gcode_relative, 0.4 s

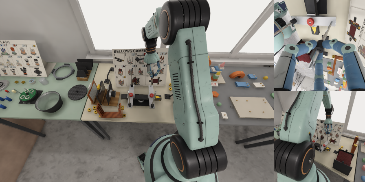R 446 -157 207, -39 2 -92, 41 -89 -19, 14, tips 0 -15 147, 13 8 145, -14 7 147. Base. Camera 33 177 771, 50 -26 -83, -46 -89 0

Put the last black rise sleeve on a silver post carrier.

G91 G1 X1.0 Y0.1 Z-47.2 A0.4 B5.6 C0.0 S0.0
